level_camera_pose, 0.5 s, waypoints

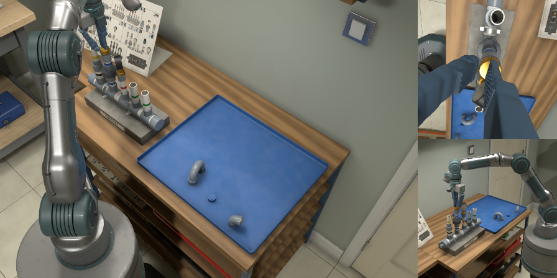R -359 896 1140, 0 100 0, 75 0 66, 15. Base. Camera 1209, 1 78 63, 100 -1 0
R410724535500600500575500566015 B500500500

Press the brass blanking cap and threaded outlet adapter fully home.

R410723535500600500575500566015
